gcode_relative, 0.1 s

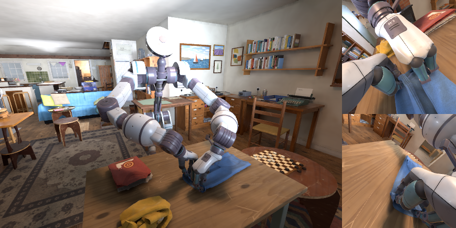R 757 -45 789, 0 0 -100, -26 96 0, 0, tips 22 52 151, 30 71 154, 6 65 152. L 849 -18 788, 0 0 -100, -26 96 0, 0, tips 24 -52 151, 31 -72 154, 6 -70 154. Base. Camera 1388 -336 1308, -92 30 -27, 31 95 -2

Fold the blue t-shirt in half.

T1 M100 (thumb) -0.3 1.2 -0.6
T1 M100 (middle) 0.2 -0.9 -0.8
